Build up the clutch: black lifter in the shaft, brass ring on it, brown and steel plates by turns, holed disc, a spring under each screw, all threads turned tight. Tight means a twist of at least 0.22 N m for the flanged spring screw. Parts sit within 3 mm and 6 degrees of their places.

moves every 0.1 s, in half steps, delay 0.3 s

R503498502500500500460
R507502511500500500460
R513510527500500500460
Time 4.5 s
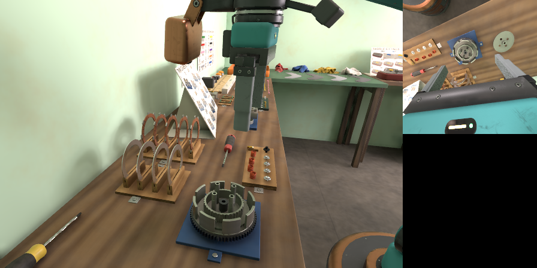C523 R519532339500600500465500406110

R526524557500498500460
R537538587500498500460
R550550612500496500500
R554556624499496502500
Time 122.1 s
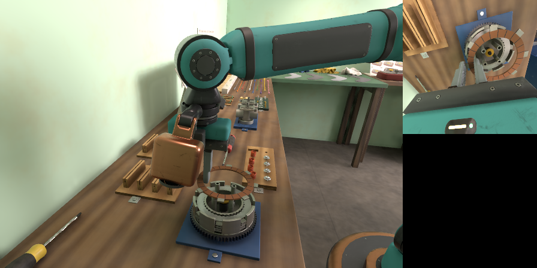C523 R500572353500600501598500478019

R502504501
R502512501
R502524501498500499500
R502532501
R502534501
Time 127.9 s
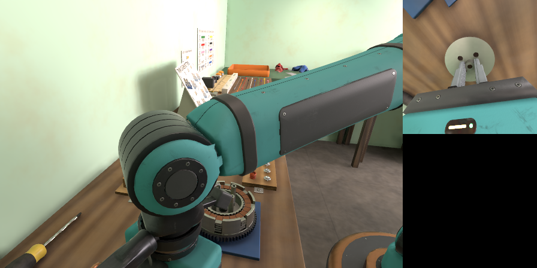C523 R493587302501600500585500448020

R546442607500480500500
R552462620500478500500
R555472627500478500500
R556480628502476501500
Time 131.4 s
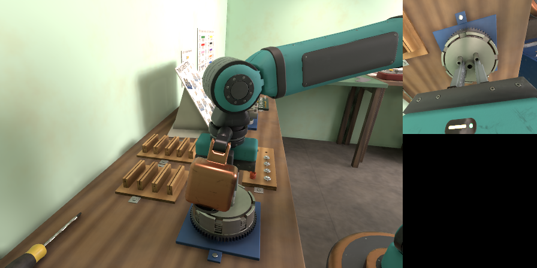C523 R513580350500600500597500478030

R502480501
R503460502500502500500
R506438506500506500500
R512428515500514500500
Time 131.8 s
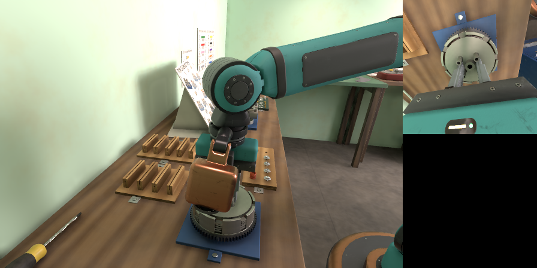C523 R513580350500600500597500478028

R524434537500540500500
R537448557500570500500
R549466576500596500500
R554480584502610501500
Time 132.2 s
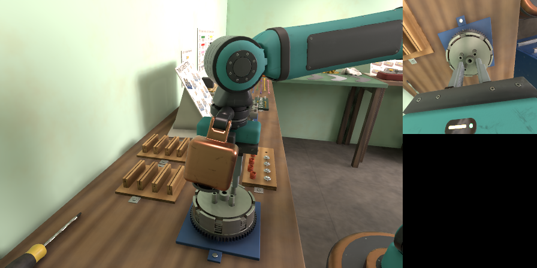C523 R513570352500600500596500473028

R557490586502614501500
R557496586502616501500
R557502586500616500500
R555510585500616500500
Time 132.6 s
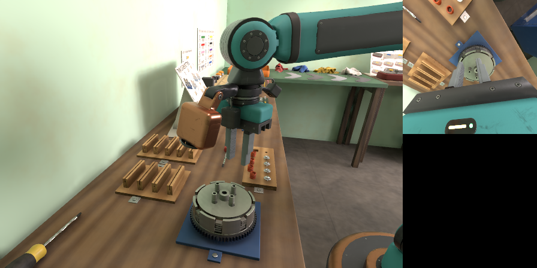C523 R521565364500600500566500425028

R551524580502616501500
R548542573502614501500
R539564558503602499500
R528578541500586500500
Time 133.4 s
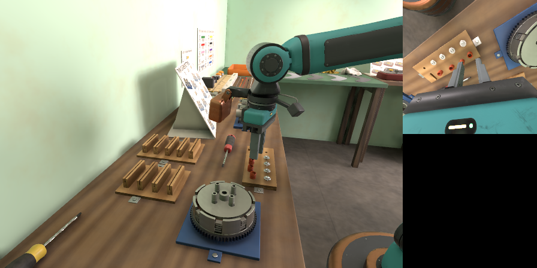C523 R537577389500600499444500417028

hold
R503498499
hold
hold
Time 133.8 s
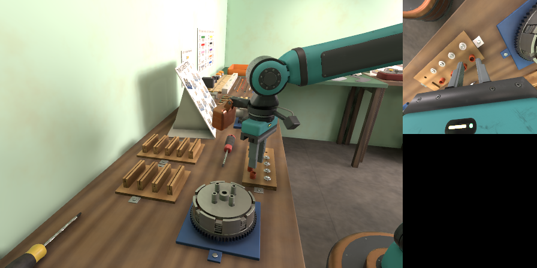C523 R537583389500600500438500421028

hold
R498504499
R495512497
R494524494
R496532495
R499534497
R502530501
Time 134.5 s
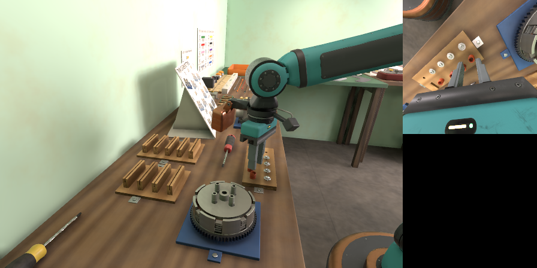C523 R536584389500600500438500421028

R502518501
R502508501
hold
hold
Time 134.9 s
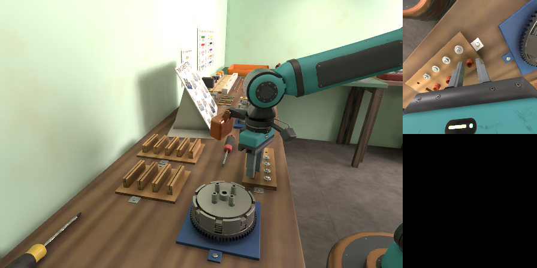C523 R536590389500600500438500421028

R503498499502500501472
hold
hold
hold
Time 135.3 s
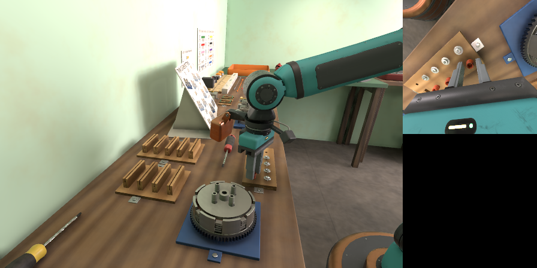C523 R536591389500600500438500421028

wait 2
R502478501
R500456500500498500500
R495426492500490500500
R487410480500476500500
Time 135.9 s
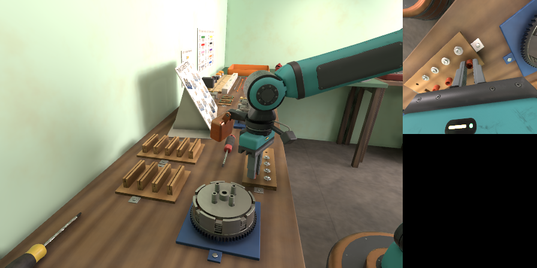C523 R536591388500600500438500421015

R469410452500448500500
R449422423498424499500
R430440397498404499500
R420456383498396499500
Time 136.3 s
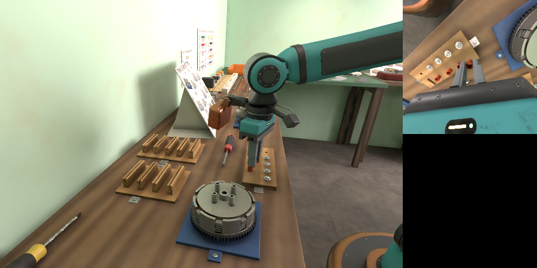C523 R534579387500600500445500416015

R417466377500392500500
R417476377500396500500
R425488386497412501500
R434502402497432501500
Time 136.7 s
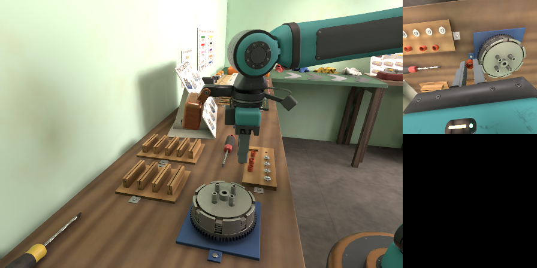C523 R522568369500600501500501400015

R458518436497458501500
R478526467
R495522490
hold
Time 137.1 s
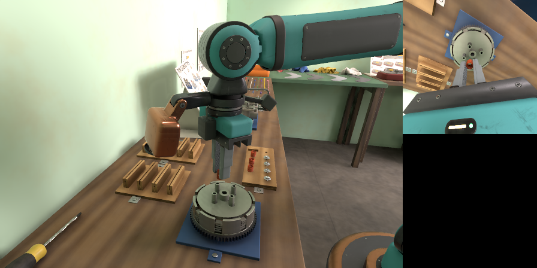C523 R509567350500600501549500413015

hold
hold
R503500502
R503502502
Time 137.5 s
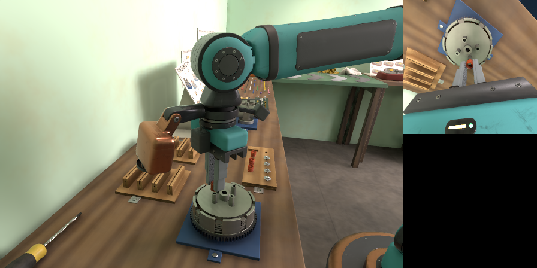C523 R507571347500600500553500415015

R502506501
R502506501
R502506501
R503504502
R503502502
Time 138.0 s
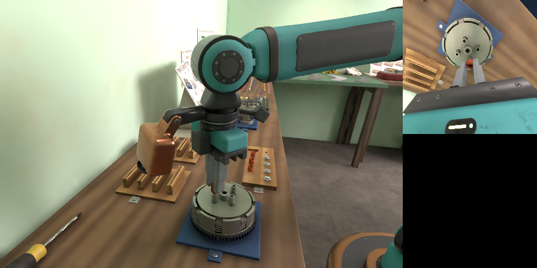C523 R508572347500600500553500415015

R503502499
hold
hold
hold
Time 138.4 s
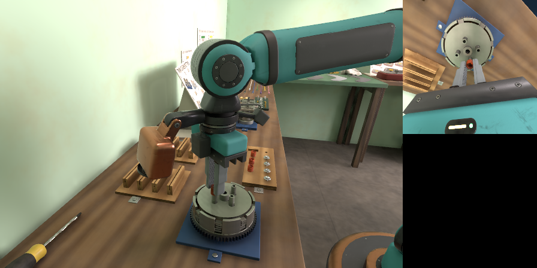C523 R508573347500600500553500415015

R503506502
R503516502
R503522502
R502522501
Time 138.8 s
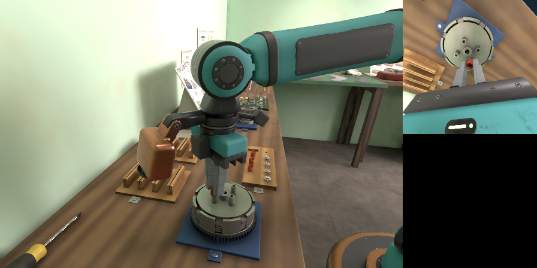C523 R507573347500600500553500415015

R502514501
R502506501500500500510
R502498501500500500508
hold
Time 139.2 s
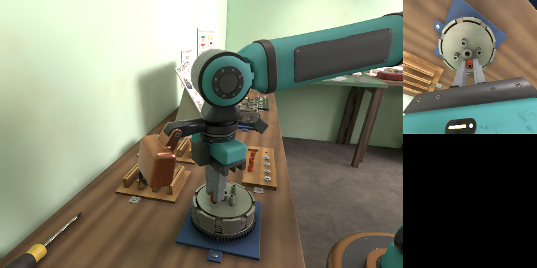C523 R508577347500600500553500415015

hold
R503494502
R503480502
R505464503500500500504
R510452514500504500500
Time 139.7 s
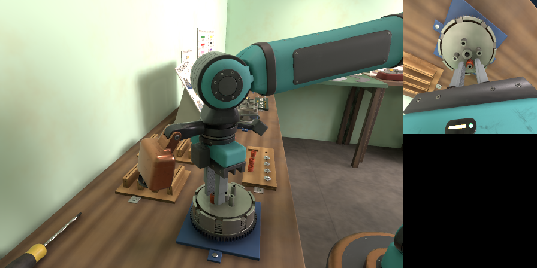C523 R507578347500600500553500415023

R520454529500514500500
R537468561500542500500
R552486587500572500500
R563502606500596500500
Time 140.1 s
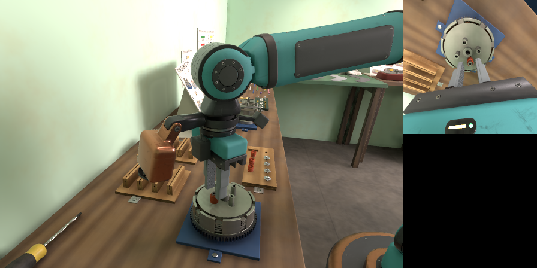C523 R508573348500600500553500415027

R566510613502608501500
R568514614502612501500
R568516617502614501500
R569518615500614500500
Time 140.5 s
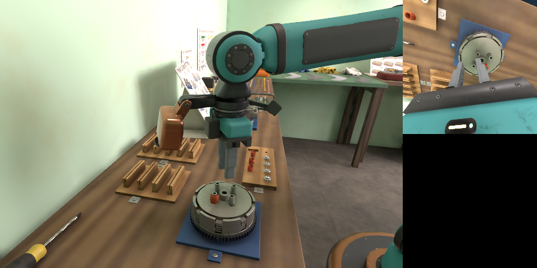C523 R515570361501600500519500402027

R568522614500610500500
R561530605503594499500
R554538591503574499500
R537542561503546499500
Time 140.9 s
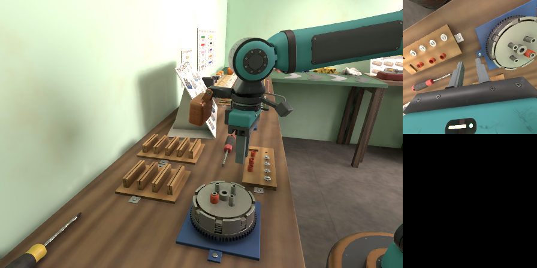C523 R527573381500600499453499412027

R520538532
R508526510
R502512501
hold
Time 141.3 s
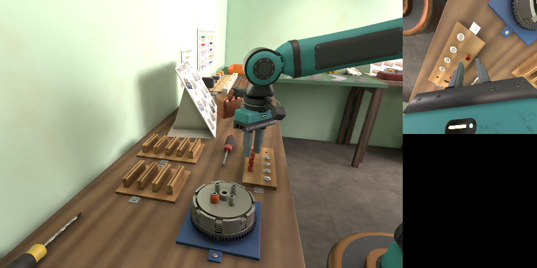C523 R536579397500600500417500445027

hold
R500504500
R498512499
R497524498
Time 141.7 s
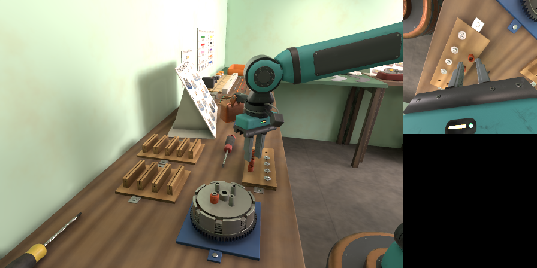C523 R536583398500600500415500447027

R498532499
R500534500
R503530499
R503518499
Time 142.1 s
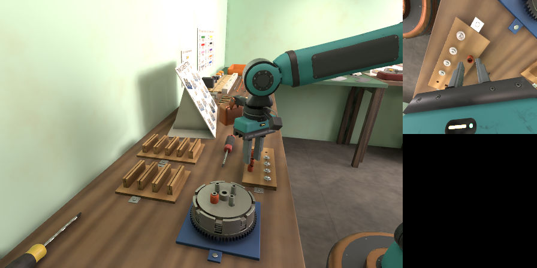C523 R536586398500600500415500447027

hold
hold
hold
R502496501500500500472
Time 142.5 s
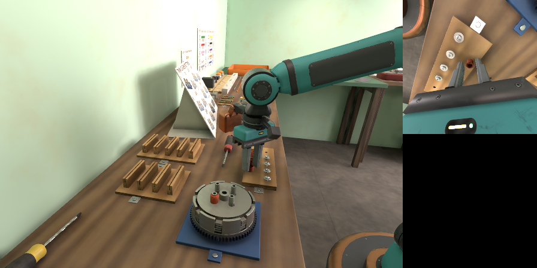C523 R536591398500600500415500447027

hold
hold
R503498499
hold
hold
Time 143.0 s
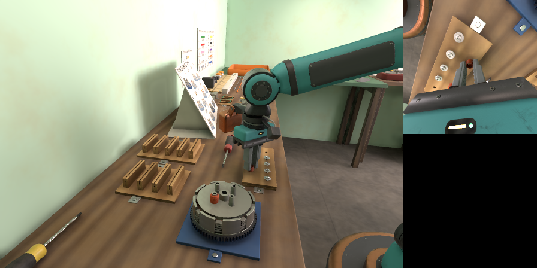C523 R536591398500600500415500447016

hold
R502482501
R501464498
R498442492
R494430480
R482430451
R470436420
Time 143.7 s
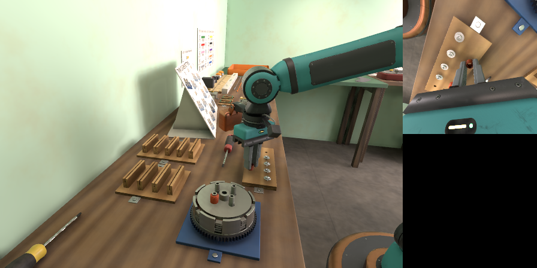C523 R536589398500600500415500447015

R460448392
R455456380
R454460374
R454464371
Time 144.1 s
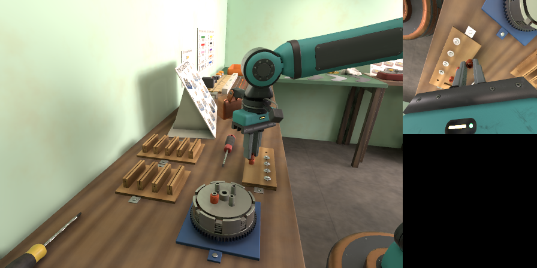C523 R533577390500600501415500447015

R454466371
R453472376
R459484389
R467500410
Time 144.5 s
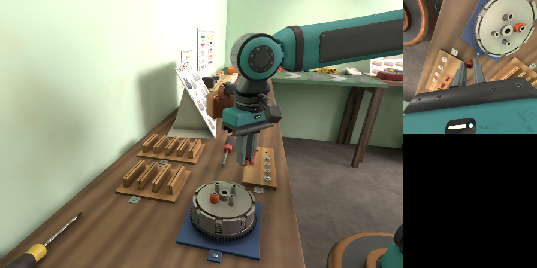C523 R525570369500600501415501447015

R480516442
R491524473
R500518493
hold
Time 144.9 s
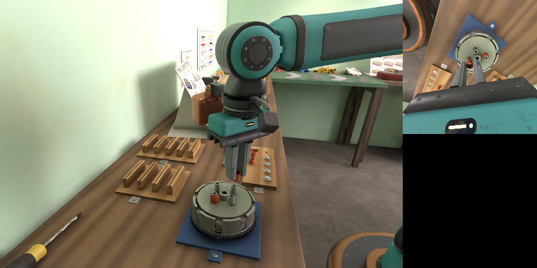C523 R517567349500600501415501447015

hold
hold
R502500501
R502502501
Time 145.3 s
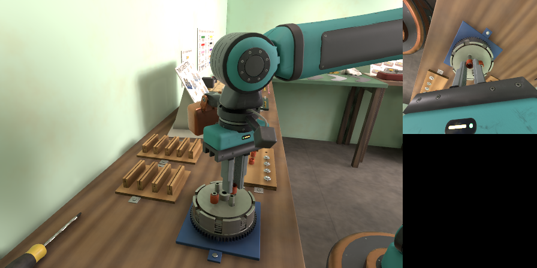C523 R516571345500600500415500447015

R502506501
R502508501
R503506502
R503504502
R503502502
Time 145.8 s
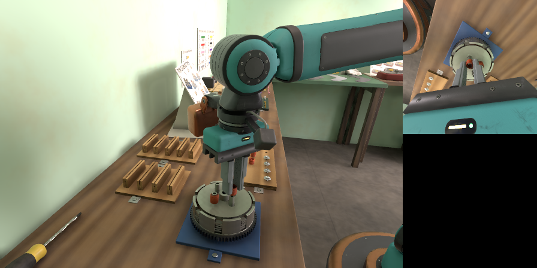C523 R516571345500600500415500447015

R502502501
R502502501
hold
hold
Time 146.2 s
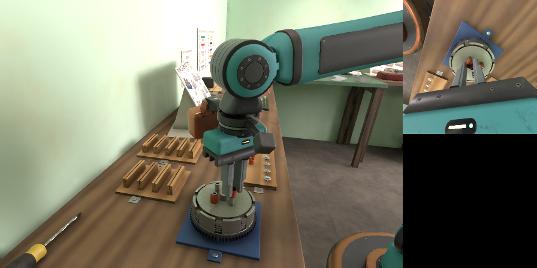C523 R516573345500600500415500447015

hold
R503506499
R503514499
R502522501
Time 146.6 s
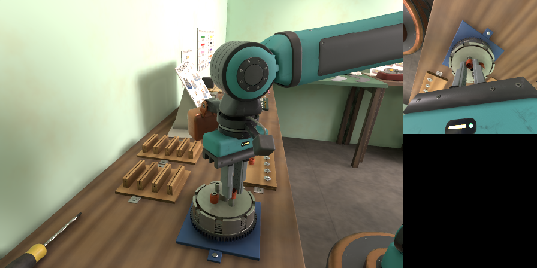C523 R516574345500600500415500447015

R502520501
R503514502
R503504502500500500510
R503498502500500500508
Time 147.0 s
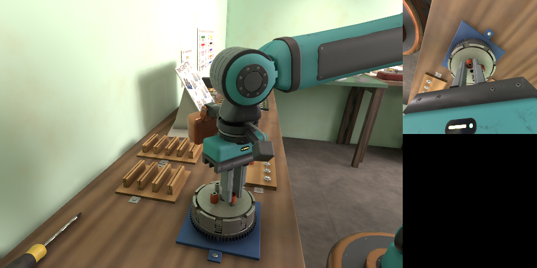C523 R516576345500600500415500447015

hold
hold
R502494501
R503478499
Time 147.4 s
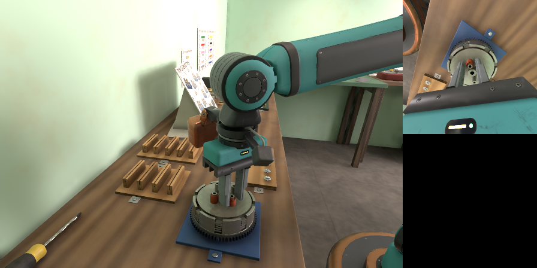C523 R516578345500600500415501447025

R503462502499500502504
R510452518499494502500
R518454542500484500500
R531470579500458500500
R543486608500430500500
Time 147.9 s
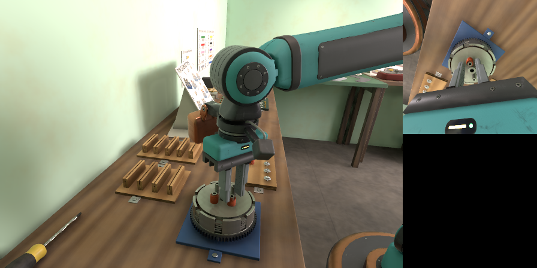C523 R516574345500600500415500447027

R551502629500406500500
R554510636500396500500
R556514637500392500500
R556516637500390500500
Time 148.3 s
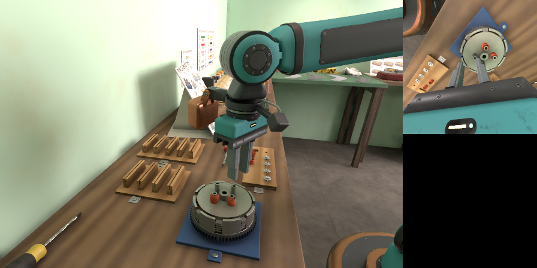C523 R521570359500600500434500425027

R554516636502390501500
R552516635502392501500
R550524626502404501500
R548534615500422500500
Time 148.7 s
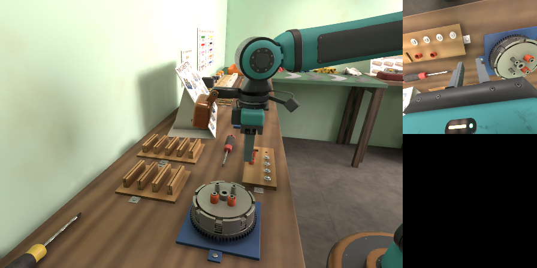C523 R530573383500600499493499400027

R535540583500448500500
R519540548
R508528517
R502516504
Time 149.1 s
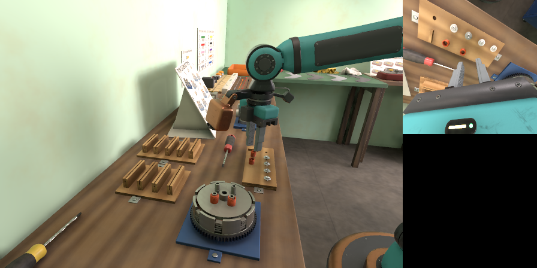C523 R538578405500600499547500412027

hold
hold
hold
hold
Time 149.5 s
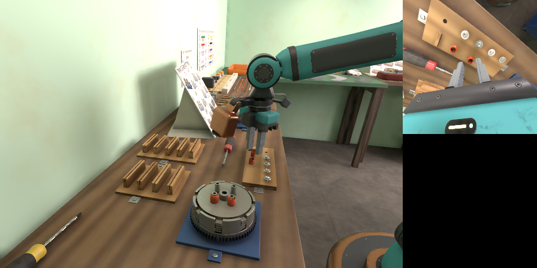C523 R540583409500600500553500415027

hold
R501498498
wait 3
R499504497
R496510495
R494522494
R496532495
R499536497
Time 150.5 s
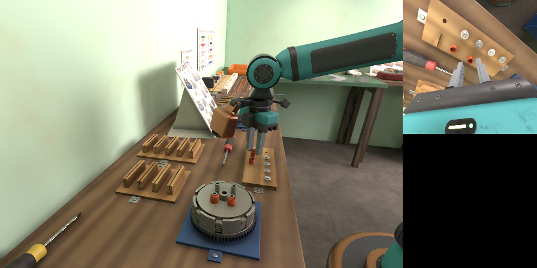C523 R539583408500600500553500415027

R500532500
hold
hold
R503500499
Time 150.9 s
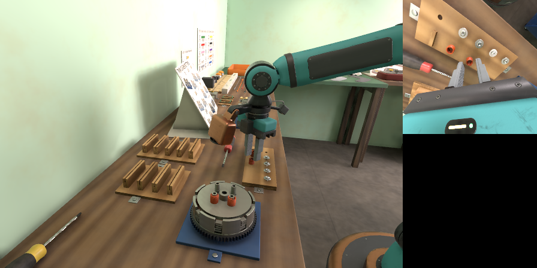C523 R538588408500600500553500415027

R503498499500500500472
hold
hold
hold
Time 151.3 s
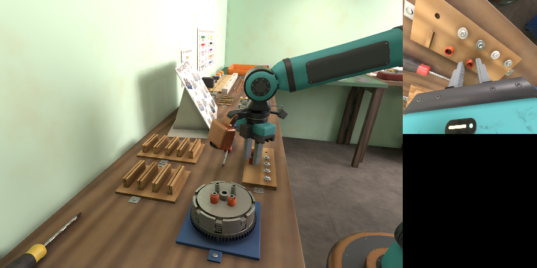C523 R538591408500600500553500415027

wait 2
R503482499
R501464498
R499440490
R492430476
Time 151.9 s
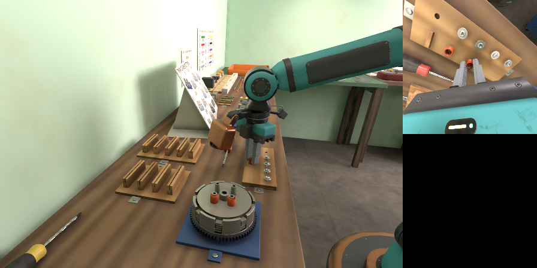C523 R538591408500600500553500415015

R481430448
R470438417
R460448392
R453456376
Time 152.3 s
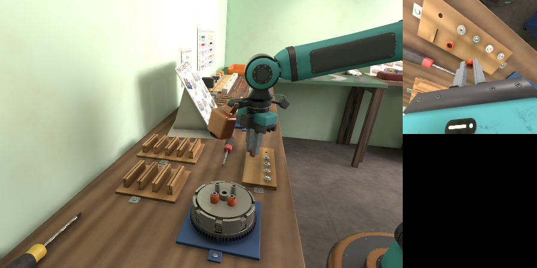C523 R538581405500600500553500415015

R452460370
R451462367
R452466370
R452472373
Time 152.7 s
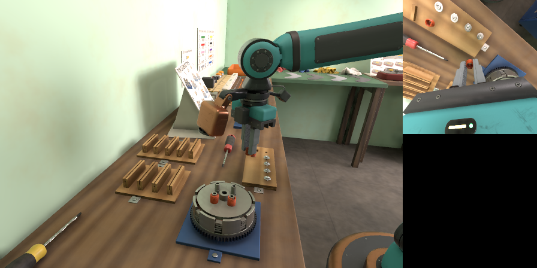C523 R530572387500600500553500415015

R458486386
R465500405
R479516439
R490524470
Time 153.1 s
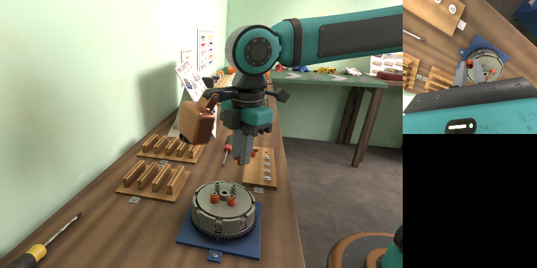C523 R522567364500600500553500415015

R500518493
R502508501
hold
hold
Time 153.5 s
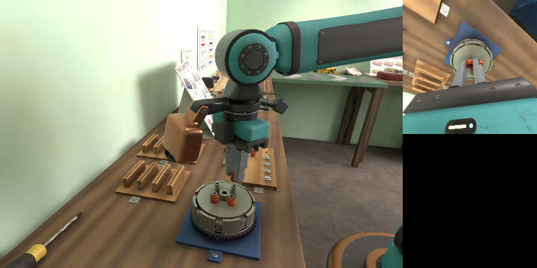C523 R518570353500600500553500415015

hold
hold
hold
R503498502
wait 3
R502498501
R501500503
R501504503
R503506502
hold
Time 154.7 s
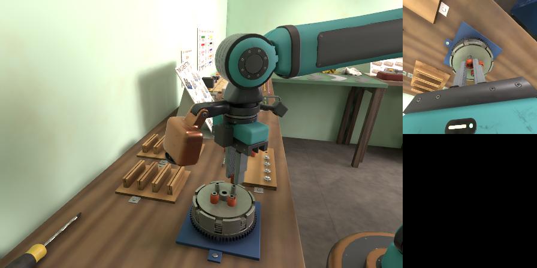C523 R518571353500600500553500415015

R504502500
R502504501
R502506501
hold
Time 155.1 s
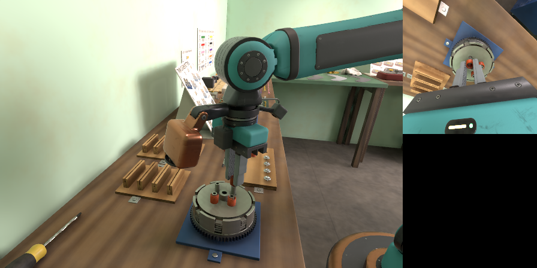C523 R518572354500600500553500415015

hold
R500500500
hold
hold
R502502501
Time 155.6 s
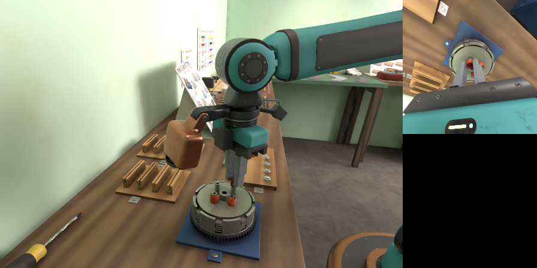C523 R518573354500600500553500415015

hold
hold
hold
R502506501
